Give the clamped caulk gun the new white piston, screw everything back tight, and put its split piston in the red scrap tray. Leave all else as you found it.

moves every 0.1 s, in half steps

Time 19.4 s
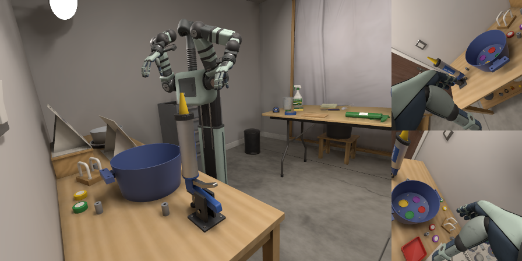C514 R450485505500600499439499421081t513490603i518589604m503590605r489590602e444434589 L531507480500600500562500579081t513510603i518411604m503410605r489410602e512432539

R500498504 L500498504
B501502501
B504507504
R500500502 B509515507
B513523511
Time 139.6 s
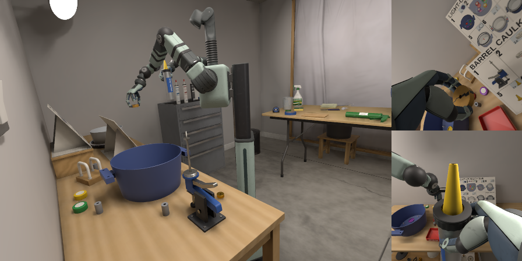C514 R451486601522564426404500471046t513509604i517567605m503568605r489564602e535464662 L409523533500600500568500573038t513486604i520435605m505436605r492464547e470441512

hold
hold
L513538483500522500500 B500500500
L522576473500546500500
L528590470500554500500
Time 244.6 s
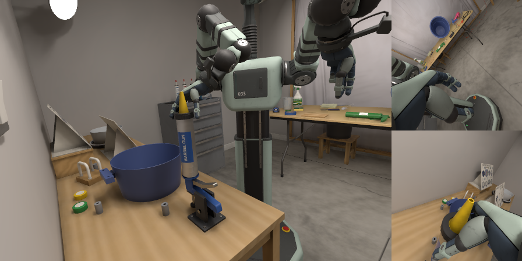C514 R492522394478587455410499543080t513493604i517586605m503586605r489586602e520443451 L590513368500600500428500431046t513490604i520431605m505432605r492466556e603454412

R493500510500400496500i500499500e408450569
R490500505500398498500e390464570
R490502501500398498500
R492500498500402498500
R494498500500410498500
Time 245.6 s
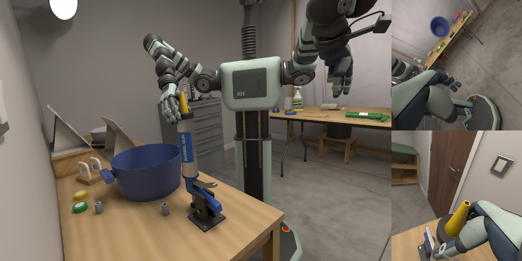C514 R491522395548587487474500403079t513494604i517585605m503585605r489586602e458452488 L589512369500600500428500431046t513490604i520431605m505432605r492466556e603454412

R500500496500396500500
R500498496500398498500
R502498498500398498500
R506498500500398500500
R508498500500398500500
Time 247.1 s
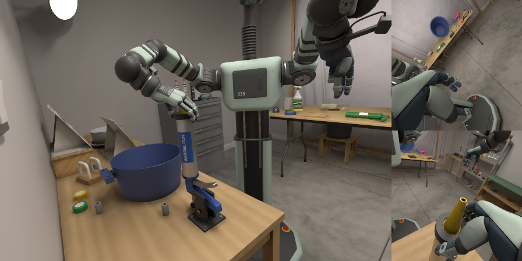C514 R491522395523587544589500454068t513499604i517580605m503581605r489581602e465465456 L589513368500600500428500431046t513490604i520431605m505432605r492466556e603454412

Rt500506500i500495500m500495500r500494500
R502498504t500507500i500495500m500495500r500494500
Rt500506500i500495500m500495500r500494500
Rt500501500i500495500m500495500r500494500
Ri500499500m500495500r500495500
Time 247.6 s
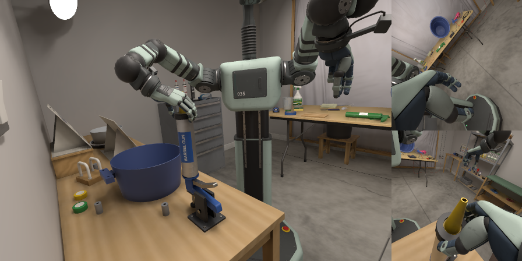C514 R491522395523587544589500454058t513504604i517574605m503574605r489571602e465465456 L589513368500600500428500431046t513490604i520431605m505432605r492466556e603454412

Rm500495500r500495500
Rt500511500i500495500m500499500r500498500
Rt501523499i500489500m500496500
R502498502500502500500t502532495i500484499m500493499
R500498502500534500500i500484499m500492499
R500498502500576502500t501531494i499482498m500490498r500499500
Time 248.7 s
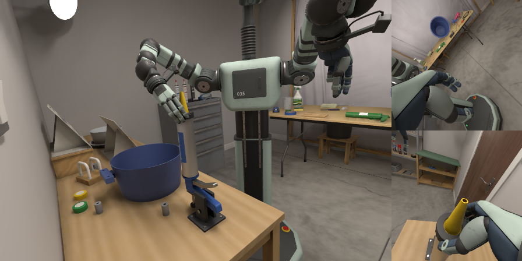C514 R491522396550587504507500400054t512505604i518571605m503572605r489568602e455458485 L589512369500600500428500431046t513490604i520431605m505432605r492466556e603454412

R506500502500604502500
R506502502500600502500
R508502500500594502500e556450457
R508502500500590502500t505532495i499485499m501493499e562464424
R508502500500590502500e586462401
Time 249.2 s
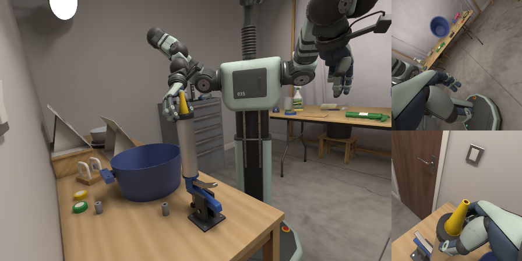C514 R491522396534587464426501432054t511505604i518571605m503572605r489567602e466446481 L589512369500600500428500431046t513490604i520431605m505432605r492466556e603455412

R510502497500592502500e626456391
R512502495498596504500e652466391
R512502495498602504500e671480404
R512502493500604502500t507532494e678498424
R510500493500606502500t507531494m501490498r500496500e664522434
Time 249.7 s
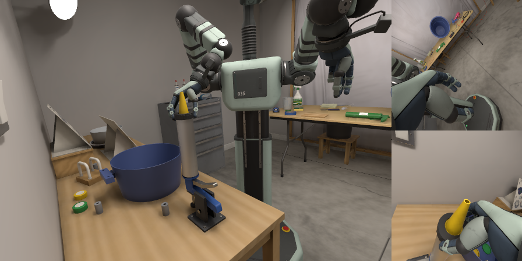C514 R492522396493587452401501515054t511507604i517572606m503573605r489568602e504439458 L590512369500600500428500431046t513490604i520431605m505432605r492466556e603455412

R510500491498604504500e624554427
R509500489498590504500t507529495i499482498e580570427
R508500492498554500500
hold
Rt505526495i500478498m501486498
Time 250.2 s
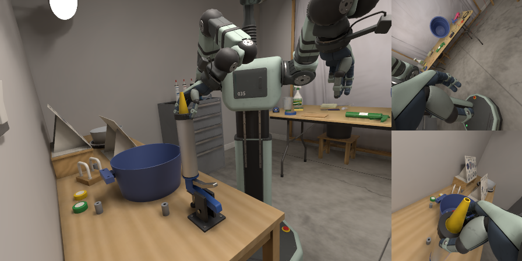C514 R492523395466587464428500570054t513509604i517575605m503575605r489568602e522449445 L589513368500600500428500431046t513490604i520431605m505432605r492466556e603454412

hold
R502498496500500500500t503518498i500486500m501491500r501497500
Rt500504500i500497500m500498500r500499500
Rt500499500i500501500m500501500r500501500
R502500496
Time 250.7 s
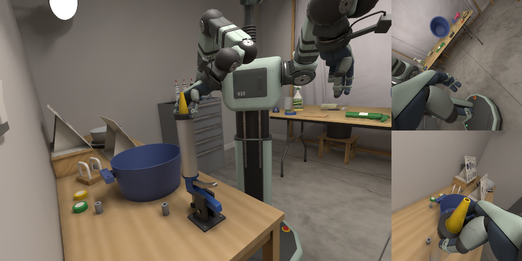C514 R492522395465587465428500570057t513508604i517577605m502577605r488569602e522449445 L590513368500600500428500431046t513490604i520431605m505432605r492466556e603454412

Rt501499500i500500501m501500500r500501500
Ri500500501m501500500
Rt500496500i500502500m501502500r500503500
Rt500492500i500506500m501506500r501509500
Rt500488500i501508499m501510500r501515499
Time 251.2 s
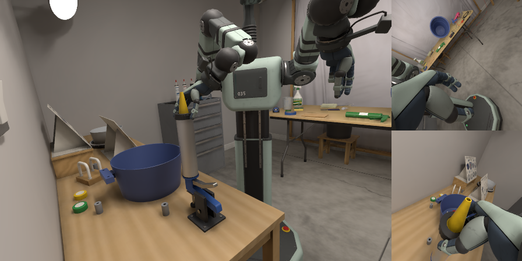C514 R492523395465587464428500570065t513504605i517582606m503581605r488574603e523449445 L590513368500600500428500431046t513490604i520431605m505432605r492466556e603454412

Rt500489500i501510497m501511500r501514499
Ri501507497m500505500r501507499
Ri501506497m500499500r500501500
R498498502500488500500i501504498m500497500
R494498504500452500500i500501500m500497500e482460539
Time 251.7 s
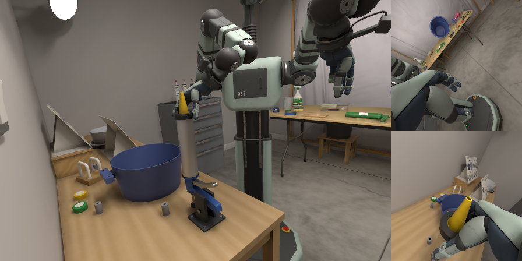C514 R493523394467587463426500567081t513493604i518590604m503588605r489586602e522448446 L590513368500600500428500431046t513490604i520431605m505432605r492466556e603454412

R492500508500418500500i500499500m500497500
R493500512500404498500i500498501e420442569
R492498508500398496500i500497501e396456568
R490500503500398498500e380472573
R492502498500400498500i500498501
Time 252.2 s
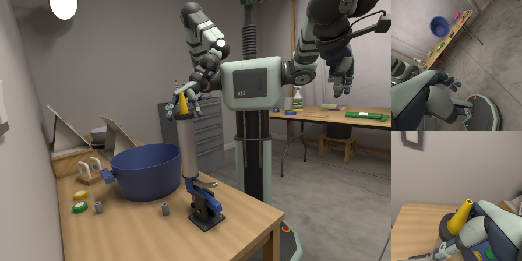C514 R492523395506587451401500488081t513493604i518587605m503586605r489586602e501435465 L590512369500600500428500431046t513490604i520431605m505432605r492466556e603454412

R494500498500404498500
R494498500498410498500
R492498500498414498500
R492498498500416500500
R496498496500412500500
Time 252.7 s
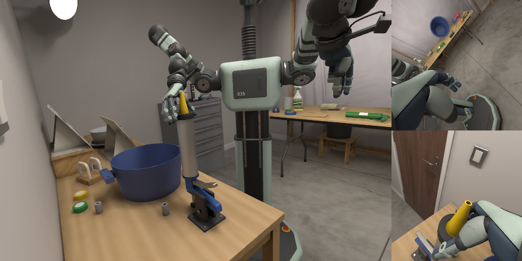C514 R491523395541587472442500418080t513493604i518585606m503586605r489586602e464447486 L589512369500600500428500431046t513490604i520431605m505432605r492466556e603454412

R498500496500404498500
R500500496498398498500
R500498496498398500500
R502498496500396500500
R504498498500396500500
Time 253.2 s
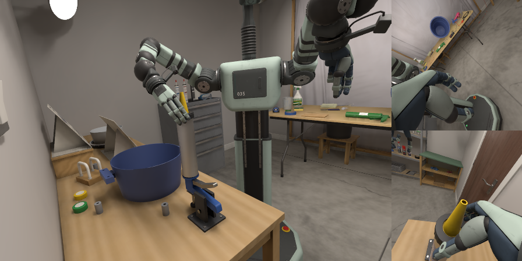C514 R491523395547587515530500405080t513493604i518585606m503586605r489586602e456458479 L589513368500600500428500431046t513490604i520431605m505432605r492466556e603454412

R506498500500396500500
R508498502500396498500
R510498503502414498500
R506498504502454500500
R502496506500486500500
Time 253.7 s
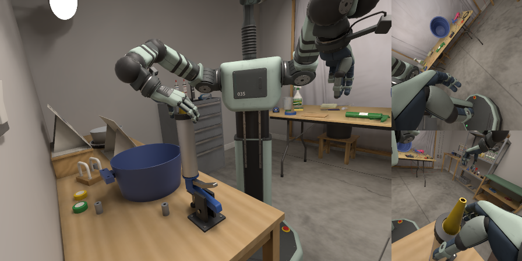C514 R491523395523587544589500454080t513493604i518585606m503586605r489586602e465465456 L589513368500600500428500431046t513490604i520431605m505432605r492466556e603454412

hold
R500498506
hold
Rt500501500i500502499m500499500r500499500
Rt500505500i500498500m500495500r500495500
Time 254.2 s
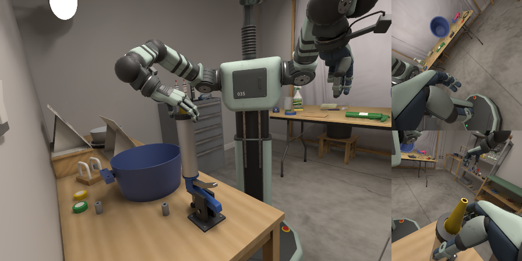C514 R491522395523587544589500454079t513493604i518585606m503585605r489586602e465465456 L589513368500600500428500431046t513490604i520431605m505432605r492466556e603454412

Ri500498500m500495500r500495500
Rt499505500m500495500r500495500
R502498504t499505500i500502499m500495500r500494500
Rt500505500i500503498m500495500r500494500
Rt500505500i500505498m500495500r500494500
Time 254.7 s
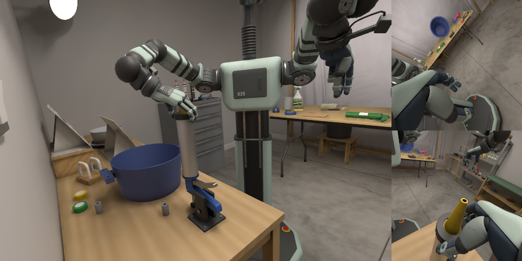C514 R491522395523587544589500454064t513501605i518579607m503577605r489577602e465465456 L589512368500600500428500431046t513490604i520431605m505432605r492466556e603454412

Rt500505500i500508498m500495500r500494500
Rt500505500m500495500r500495500
Rt500499500m500495500r500495500
Rt500508500i500498501m500498500r500504500
Rt501520499i500490503m500495500
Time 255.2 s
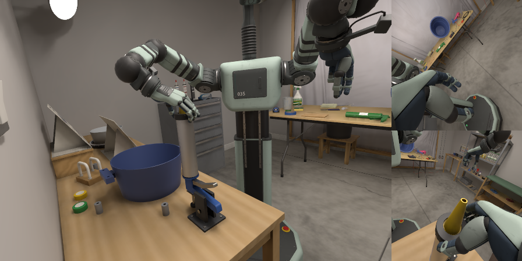C514 R491522395523587544589500454063t513504604i518586605m503573605r489571602e465465456 L589513368500600500428500431046t513490604i520431605m505432605r492466556e603454412

R502498502500502500500t502531496i500484503m500492499
R502498502500534500500i500487502
R502498502500574502500t501528495i499490501m500488498r500499500
R502498504500598502500i499492500
R502500504500606502500e460478604
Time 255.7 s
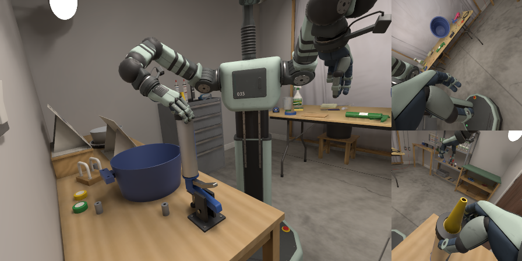C514 R491522396540587530560500420055t513507605i517575608m503573605r489574602e459460470 L589512369500600500428500431046t513490604i520431605m505432605r492466556e603454412

R502500502500604502500t502529494i500494500
R504500500500604502500
R506500500500606502500
R506502500500606502500
R506502500500600502500e546448491
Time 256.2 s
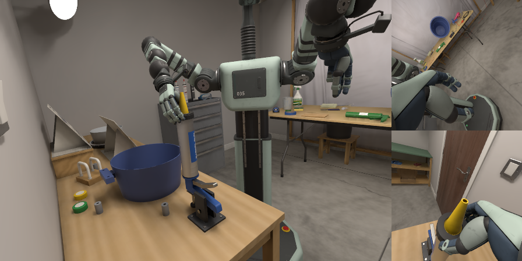C514 R491523396548587486470501405054t511506604i517574607m503573605r489574602e457454489 L589512369500600500428500431046t513490604i520431605m505432605r492466556e603455412

R508502498500594502500e554452457
R508502498500592504500e562462424
R506502496498590504500e585462403
R508502496498590502500
R508500494498596502500
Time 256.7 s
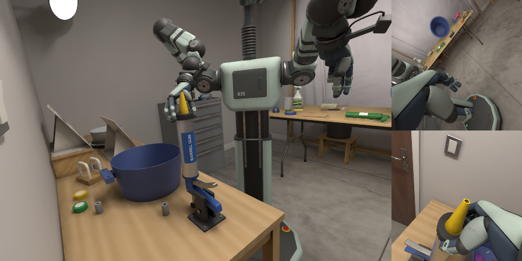C514 R492523396521587455409501459054t511507604i517574607m502574605r489574602e478442471 L589512369500600500428500431046t513490604i520431605m505432605r492466556e603455412

R510500493500600502500e665480404
R510500493498606504500t506529495i499495501e674498420
R508502494498606504500e664522432
R506500492498606504500t507526496i500492501m502485499
R506500492498594502500
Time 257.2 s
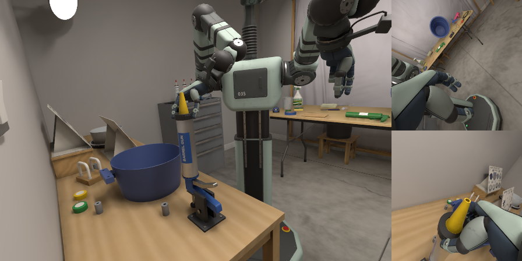C514 R492523395476587458413500549055t511510604i517578607m502576605r489574602e517443451 L590513368500600500428500431046t513490604i520431605m505432605r492466556e603455412

R504500494498558500500i500489501m502484498
hold
hold
hold
Rt503516498i499492501m501487499
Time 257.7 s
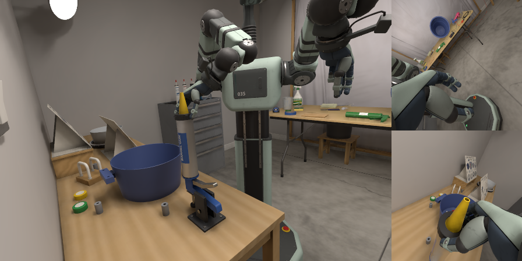C514 R493523395466587465428500570055t512511605i517579607m502577606r489574602e523449446 L590512369500600500428500431046t513490604i520431605m505432605r492466556e603455412

Rt500505500i500498501m500496500
Rt499500500i500501500m500501500
Rt500499500r500501500
Ri500499500m501500500r500502500
Rt501499500i500499500m501500500r500502500
Rt501497500i501500500m500502500r500504500
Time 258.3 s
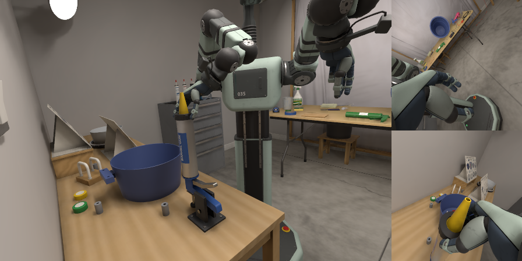C514 R493523395466587465428500570060t512509605i517582606m502580605r489576602e523449446 L590513368500600500428500431046t513490604i520431605m505432605r492466556e603454412

Rt501492499i500503499m501506500r500507500
Rt501487500i500505499m501511500r500509500
Rt500487500i500506498m501508500
Rm501502500
Rt500497500m501498500
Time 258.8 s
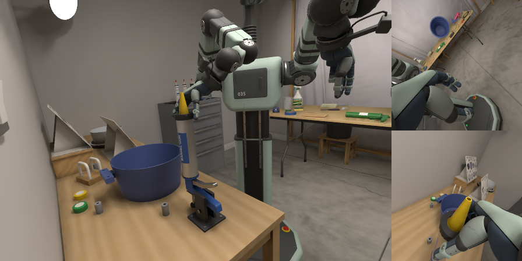C514 R493523394466587464428500569081t512493604i518589604m503589606r489585602e523449446 L590513368500600500428500431046t513490604i520431605m505432605r492466556e603454412

R498500504500492500500m500497500
R494500504500456500500m500497500e480464531
R492500506500422500500m500497500
R493498510500404498500e422442569
R492498508500400498500e400456570
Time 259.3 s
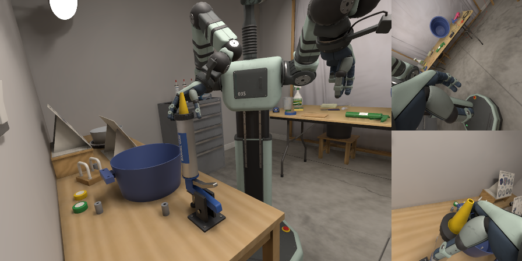C514 R492523395491587452402500518081t512493604i518589604m503585605r489586602e514439456 L590513368500600500428500431046t513490604i520431605m505432605r492466556e603454412

R490500505500396498500
R492502500500398498500
R494500498500406498500
R494498498498412498500i500499501
R494498498498414498500i500498501
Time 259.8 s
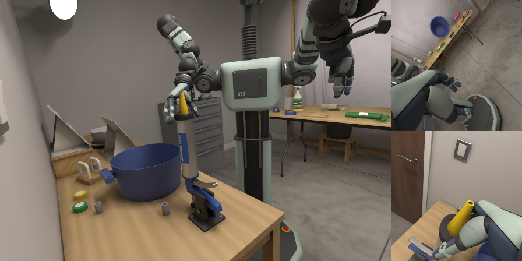C514 R492523395532587462424500435081t512493604i518589604m503585606r489586602e478439478 L589513368500600500428500431046t513490604i520431605m505432605r492466556e603455412

R494498500500416498500i500497501
R494498498500412498500
R496498496500404500500i500498501
R498500494498398500500
R500498494498396500500
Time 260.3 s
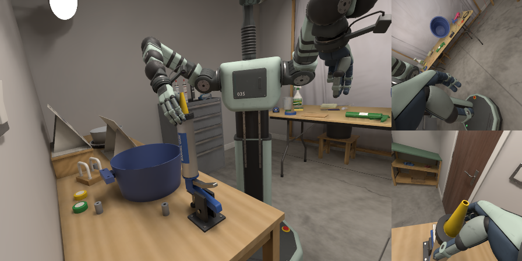C514 R491523395550587500500500400079t512493604i518585606m503585606r489586602e456456487 L589512368500600500428500431046t513490604i520431605m505432605r492466556e603454412

R502498498500398500500
R506498498500398500500
R508498500500398498500
R508498502500398498500
R508498504502410500500
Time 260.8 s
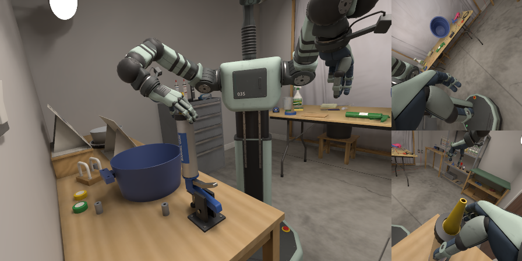C514 R491523395529587540581499442079t512493604i518584606m503585606r489586602e461463463 L589513368500600500428500431046t513490604i520431605m505432605r492466556e603454412

R506498504502448500500
hold
hold
hold
R500500504500500500500
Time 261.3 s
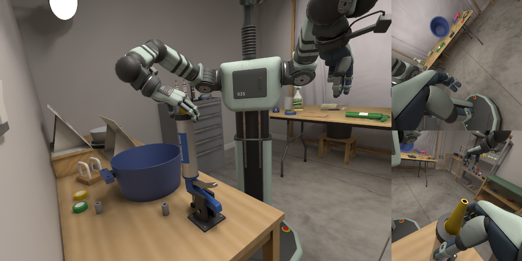C514 R491523396523587544589500454079t512493604i518584606m503585606r489586602e465465456 L589512369500600500428500431046t513490604i520431605m505432605r492466556e603454412

R502500500t500501500i500503499r500499500
Rt500504500i500499500m500496500r500496500
Rt500505500i500498500r500495500
Rt500504500i500499500m500496500r500495500
Rt500504500m500495500r500495500
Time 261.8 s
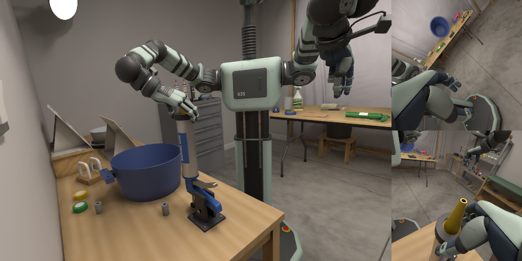C514 R491523395523587544589500454069t513499605i517579607m503581605r489580602e465466456 L589513368500600500428500431046t513490604i520431605m505432605r492466556e603454412

Rt500504500r500495500
Rt500504500m500495500r500495500
Rt500504500i500508498m500495500r500495500
Rt500504500m500495500r500495500
Rt500499500m500495500r500495500
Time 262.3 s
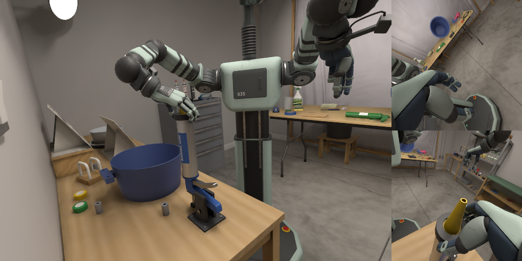C514 R491523395523587544589500454064t513503605i517586605m504573606r489572602e465466456 L589513368500600500428500431046t513490604i520431605m505432605r492466556e603454412

Rm500495500r500495500
Rt500507500i500497501m500498500r500504500
Rt501519499i500490502m500496499
Rt502529496i500484503m500493498
R502498504500502500500t502529496i500486502m500491498
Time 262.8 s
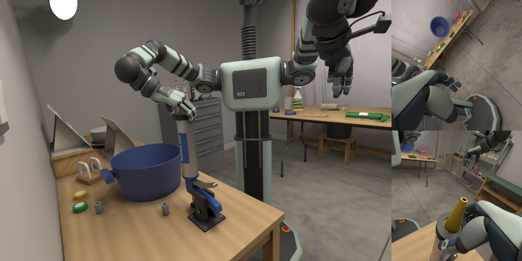C514 R491523395523587544589500454055t513507605i517576607m503574605r489575602e465466456 L589512368500600500428500431046t513490604i520431605m505432605r492466556e603454412

R504498502500530500500t502528495i500489501m500486498r500499500
R504498502500572502500i500490500m500484498r500497500
R502498504500598502500t501529495m500486498
R500498506500604502500t501530494i499494500e460476604
R502500504500602502500
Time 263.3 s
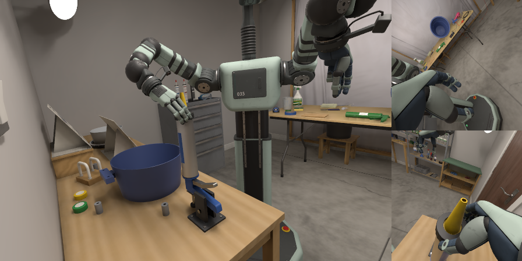C514 R491523396546586519537500407054t512506605i517574607m503572605r489572602e457459475 L589512369500600500428500431046t513490604i520431605m505432605r492466556e603454412

R504500502500604502500
R504500500500606502500
R506500500500604502500
R506502500500600502500
R508502500500596502500e552452461
